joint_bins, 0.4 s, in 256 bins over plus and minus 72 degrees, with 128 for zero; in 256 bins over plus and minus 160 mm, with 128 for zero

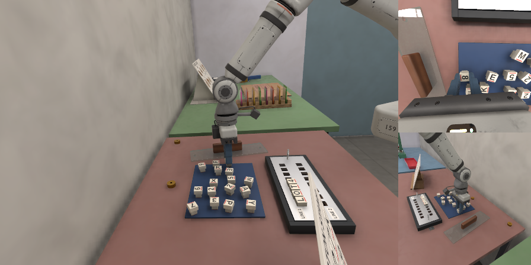R joints 21 53 89 0 39 -4, 620 -220 36, 0 0 -100, 30 95 0, 20. Torso joints 540. Base. Camera 894 394 397, -27 -89 -37, -94 32 -9

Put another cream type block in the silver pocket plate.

128 122 130 128 132 132 1 128 128 128 128
